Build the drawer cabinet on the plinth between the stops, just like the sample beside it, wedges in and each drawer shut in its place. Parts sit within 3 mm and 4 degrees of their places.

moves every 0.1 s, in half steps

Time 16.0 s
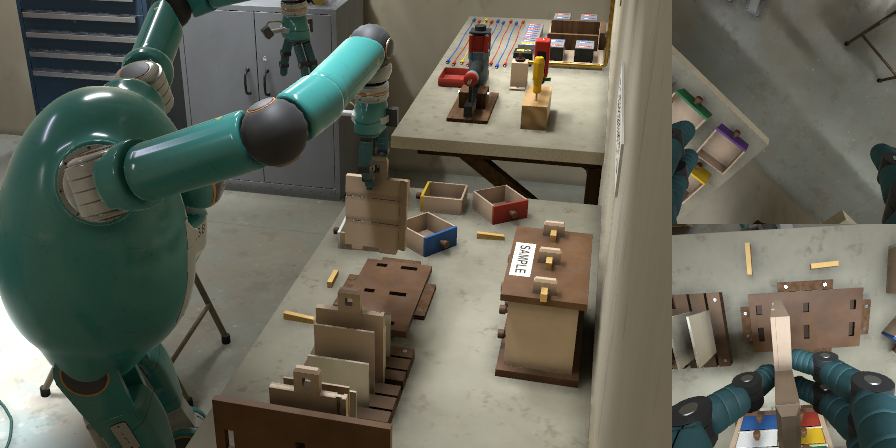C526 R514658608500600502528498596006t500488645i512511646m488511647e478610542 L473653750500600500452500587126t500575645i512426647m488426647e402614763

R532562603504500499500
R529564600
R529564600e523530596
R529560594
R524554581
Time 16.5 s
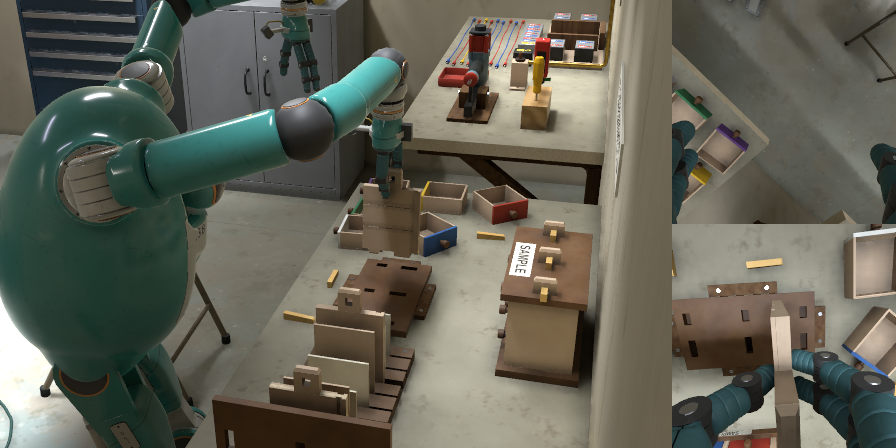C526 R522675636500600504528497596005t500488645i512510646m488510647e485619569 L473653750500600500452500587126t500575645i512426647m488426647e402614763

R516548552
R509540525
R503522508
R501506502
hold
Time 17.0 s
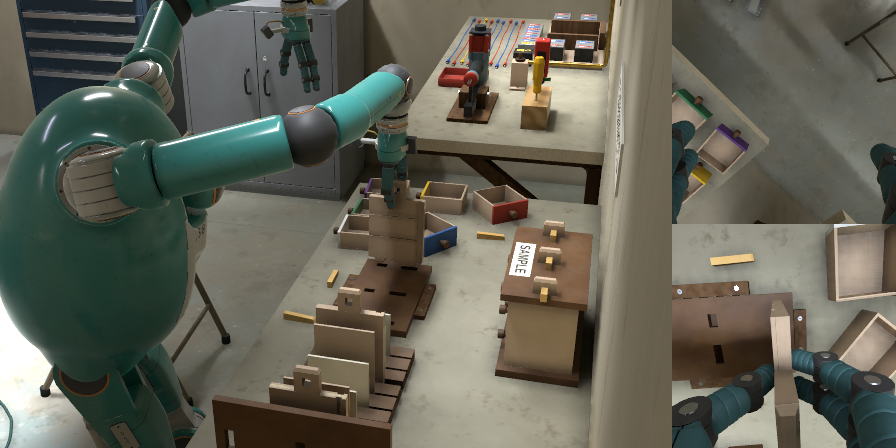C526 R524684644500600504528496596005t500488645i512510646m488510647e486625577 L473653750500600500452500587126t500575645i512426647m488426647e402614763

hold
hold
R501504497502500499500
R501508497503500497500
R500510500
R500510500
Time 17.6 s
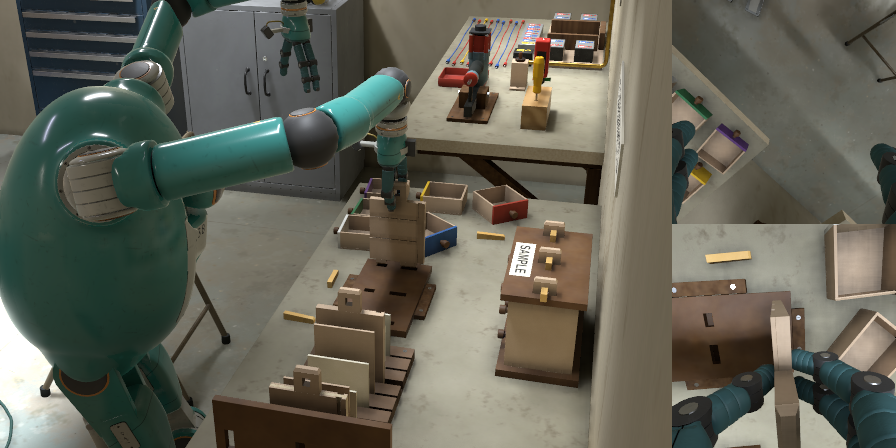C526 R524685644502600505528494596005t500488645i512510646m488510647e486625575 L473653750500600500452500587126t500575645i512426647m488426647e402614763

R500512500
R500512500
R500510500
R500510500
R500510500
